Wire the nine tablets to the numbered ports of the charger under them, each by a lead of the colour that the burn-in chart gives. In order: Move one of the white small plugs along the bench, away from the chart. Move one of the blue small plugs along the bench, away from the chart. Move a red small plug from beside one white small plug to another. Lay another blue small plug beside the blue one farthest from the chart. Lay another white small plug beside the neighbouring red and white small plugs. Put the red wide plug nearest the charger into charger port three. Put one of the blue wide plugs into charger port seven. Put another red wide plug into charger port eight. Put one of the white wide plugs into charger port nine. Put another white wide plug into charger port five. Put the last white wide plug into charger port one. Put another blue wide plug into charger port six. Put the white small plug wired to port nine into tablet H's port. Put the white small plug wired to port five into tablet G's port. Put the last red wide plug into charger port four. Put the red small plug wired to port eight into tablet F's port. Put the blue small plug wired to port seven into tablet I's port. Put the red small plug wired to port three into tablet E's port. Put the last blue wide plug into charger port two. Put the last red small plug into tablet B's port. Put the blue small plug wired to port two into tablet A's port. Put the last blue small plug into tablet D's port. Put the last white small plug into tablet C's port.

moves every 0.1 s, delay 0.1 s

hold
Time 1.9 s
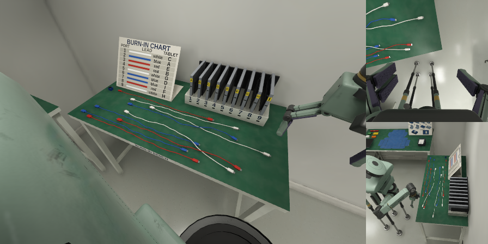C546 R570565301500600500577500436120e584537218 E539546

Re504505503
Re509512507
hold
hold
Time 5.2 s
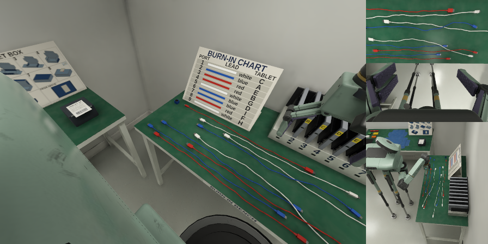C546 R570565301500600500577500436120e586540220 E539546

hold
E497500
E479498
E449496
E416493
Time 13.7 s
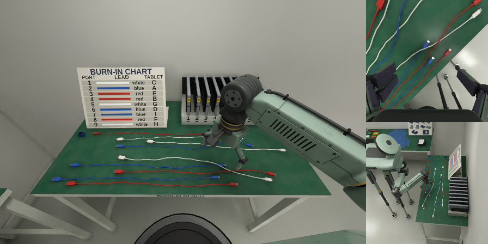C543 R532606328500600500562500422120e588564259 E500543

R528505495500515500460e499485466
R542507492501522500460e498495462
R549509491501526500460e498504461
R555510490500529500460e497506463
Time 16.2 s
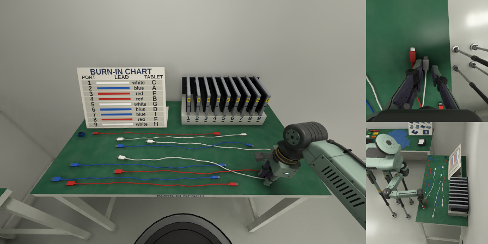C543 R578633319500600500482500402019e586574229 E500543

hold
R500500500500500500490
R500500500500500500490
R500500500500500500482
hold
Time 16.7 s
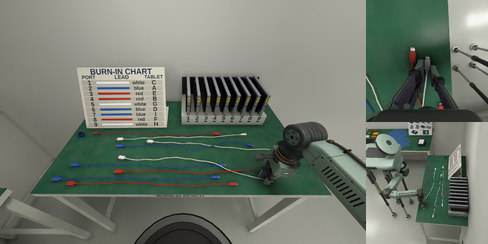C543 R578633319500600500482500402012e586574229 E500543

hold
hold
hold
hold
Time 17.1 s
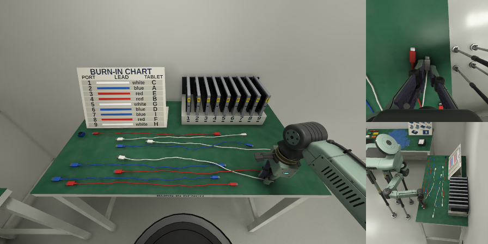C543 R578633319500600500482500402011e586574229 E500543

R500494500
R501482500500499500500e499487500
R509475496500497500500
R523475491500493500500
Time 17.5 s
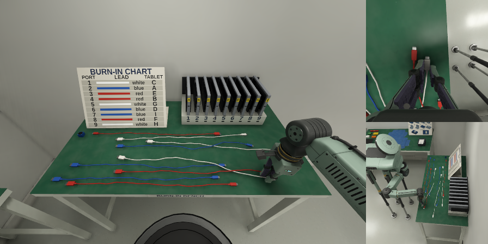C543 R579628319500600500483500401011e585571229 E500543

R532485488500490500500
R534500487500489500500
R527514490500491500500
R515521495500495500500e499508495
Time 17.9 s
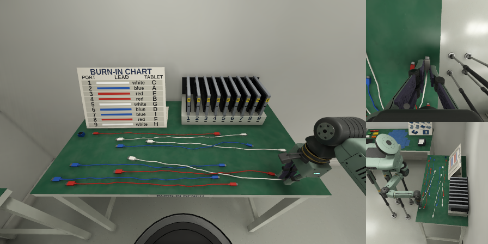C543 R591623314500600500496500400011e584570224 E500543

R506521498500498499500
R502517499
R500511500
hold
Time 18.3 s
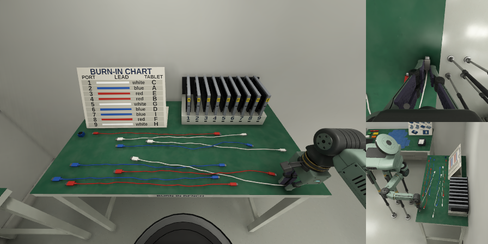C543 R595632313500600500501500400011e584574223 E500543

hold
hold
R500500500500500500518
hold
hold
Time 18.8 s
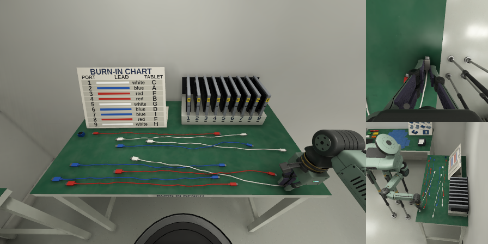C543 R595633313500600500501500400011e584575223 E500543

hold
hold
hold
R500493500
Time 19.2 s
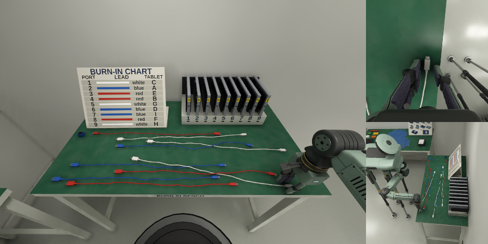C543 R595633313500600500501500400029e584575223 E500543

R498481501
R488472504
R473470510
R460476515e503483515
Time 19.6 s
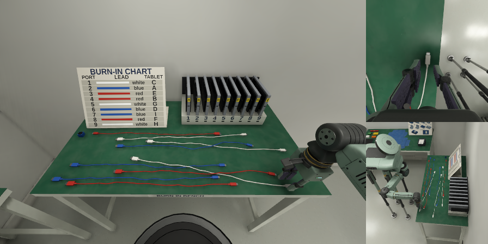C543 R593626314500600501501501400029e584571224 E500543

R452486518e504484521
R448492520e505489525
R447494520e505491530
R447494520500501501500e505492533
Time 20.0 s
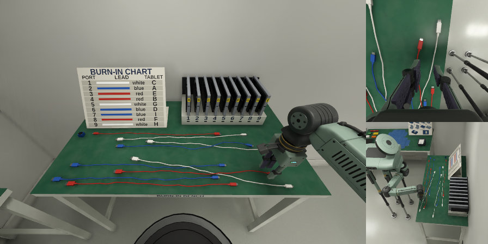C543 R575619320501600500501500400029e586565232 E500543

R447495520e504491536
R448498519e501490541
R453501517
R461508514
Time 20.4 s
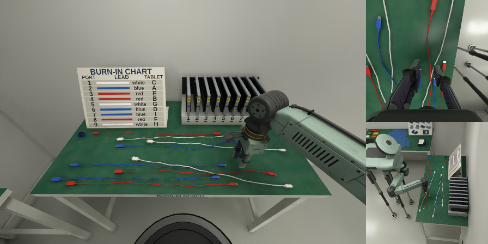C543 R549616330501600500500500400029e587561248 E500543

R473517510
R484521506
R494518503
R499512501500500500500
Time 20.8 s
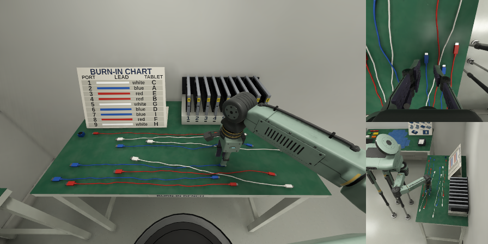C543 R537621334500600500500500400029e587562259 E500543

R500506500
hold
hold
R501505500500500500490
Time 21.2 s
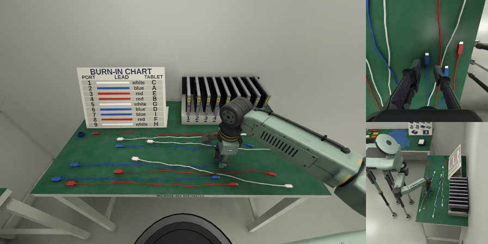C543 R536626335500600500500500400029e587564260 E500543

R501510499e500502500
R500512499e501503499
R500511500e501505500
R500510500e501505500
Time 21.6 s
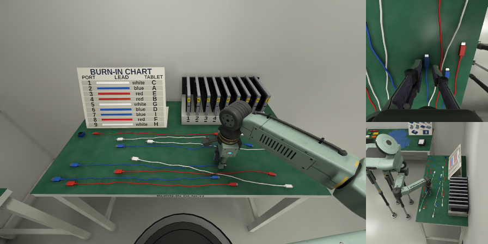C543 R536629334500600500500500400019e588565260 E500543

R500508500e501503499
R500505500
R500503500
hold
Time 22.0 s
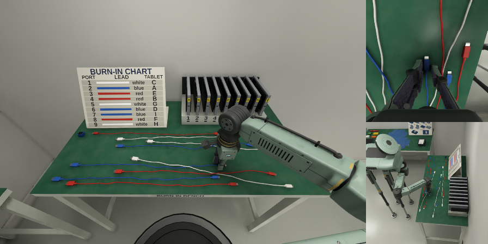C543 R536632334500600500500500400019e588566260 E500543

R500501500
hold
hold
R500500500500500500481
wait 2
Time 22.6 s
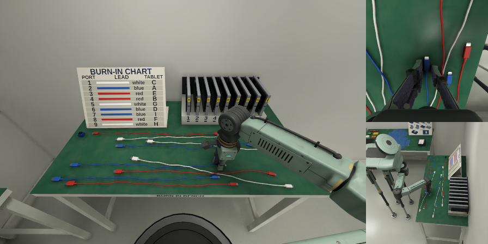C543 R536633334500600500500500400017e588566260 E500543

hold
hold
hold
hold
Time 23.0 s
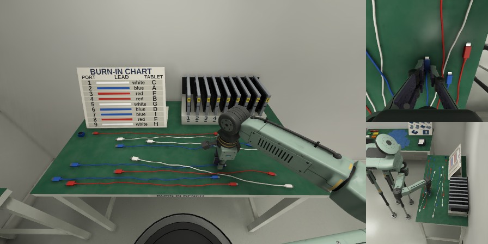C543 R536633334500600500500500400011e588566260 E500543

hold
R502493500
R504480500
R517474500
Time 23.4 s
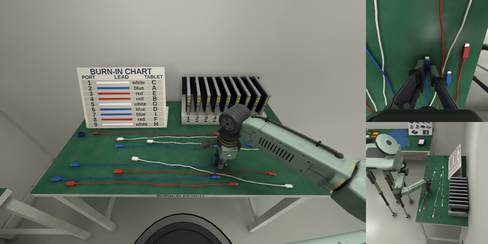C543 R537631334500600500500500400011e588566260 E500543

R537477500
R551484500e500497474
R558493499e500500474
R561499499e500504478
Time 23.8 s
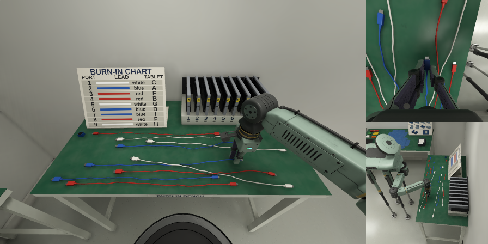C543 R554622334499600500500500400011e588563252 E500543

R561500500e500505484
R561500500e500505488
R562500500e500504493
R561500500e500503497
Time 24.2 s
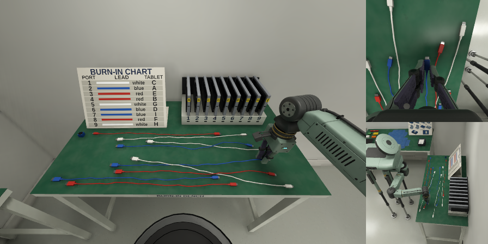C543 R581622334499600500500500400011e588566244 E500543

R561500500e500501501
R557503500e501503506
R551507500e501505507
R542514500e502509509
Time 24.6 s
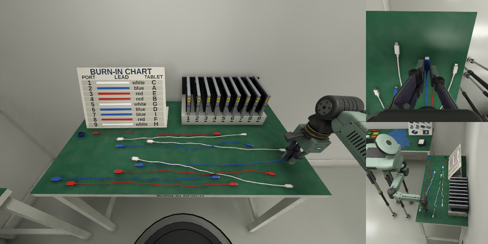C543 R607622334499600500500500400011e588567245 E500543

R528521501e501511505
R515522501e501510503
R504519501e501510501
R501512501e500507498
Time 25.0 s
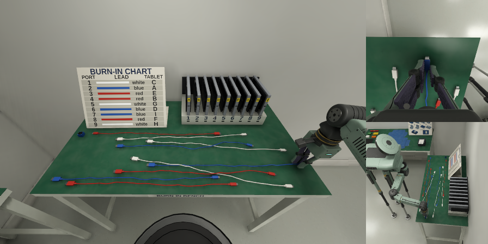C543 R617631334500600500500500400011e589572248 E500543

Re500502500
R500501500
hold
hold
R500500500500499500518
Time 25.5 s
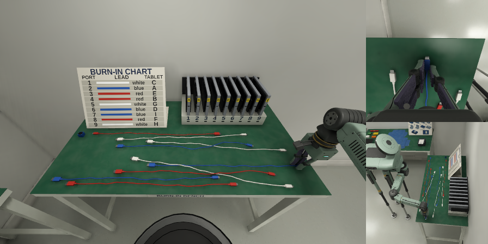C543 R617633334500600500500500400011e589573248 E500543

hold
hold
hold
hold
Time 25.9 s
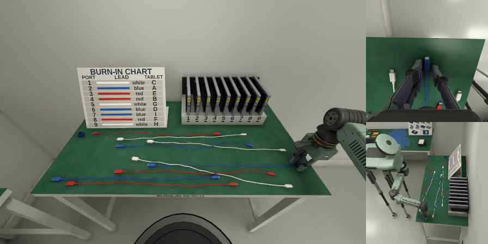C543 R617633334500600500501500400025e589573248 E500543

hold
R499493500
R498482500500501500500
R489472497500503500500
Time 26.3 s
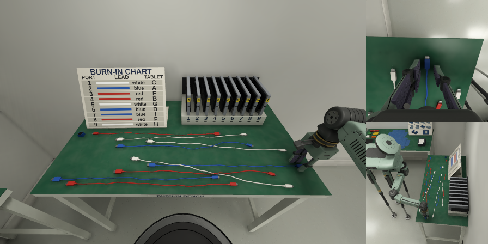C543 R617631334500600500500500400029e589573248 E500543

R475469494500505501500e497481488
R462472491500508501500
R454481488500510500500
R451490488500511500500
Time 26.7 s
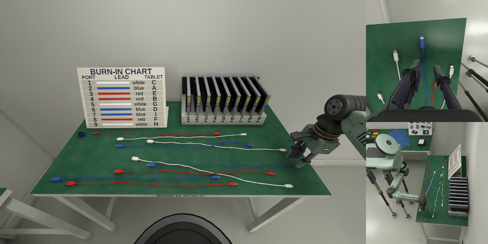C543 R607620331500600500493500400029e588566243 E500543

R454498489500510501500e497495485
R463506491500508501500e498498490
R474515493500506501500e499503493
R484520496
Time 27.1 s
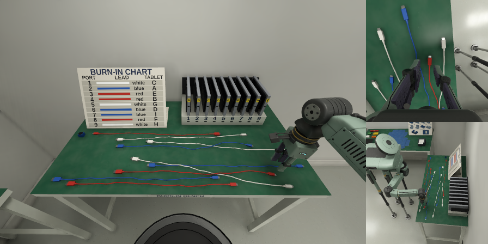C543 R587619326501600501477501403029e586564236 E500543

R493519499500501501500
R499513500
R500506500
hold
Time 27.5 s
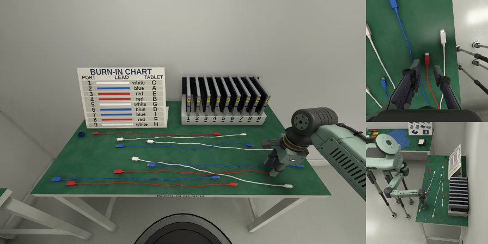C543 R584626326500600501476501403029e586567235 E500543

hold
R500505500499500500490
R500510499
R500513499
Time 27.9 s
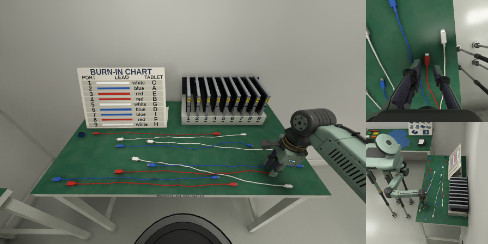C543 R584627326500600500476500403025e587568235 E500543

R500512499
R500510500
R500508500
R500506500
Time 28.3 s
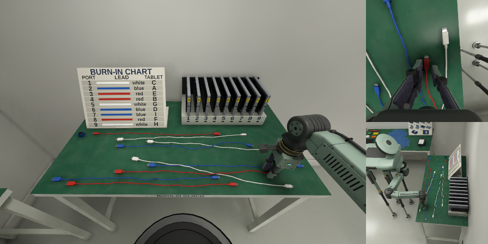C543 R584632325500600500476500403019e587570235 E500543

R500503500
R500501500
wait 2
R500501500500499500491
R500501500500499500491
R500501500500500500491
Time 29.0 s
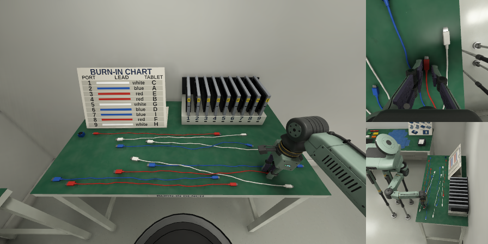C543 R584633325500600500476500403019e587571235 E500543

R500500500500500500486
hold
hold
hold
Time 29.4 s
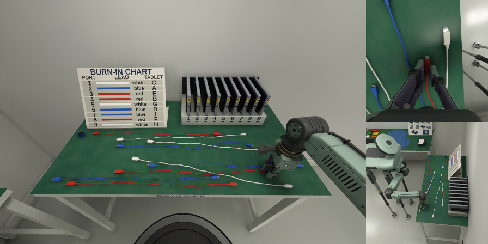C543 R584633325500600500476500403011e587571235 E500543

hold
R501493501e500493502
R502481502e499487503
R506474511500496500500e501487512
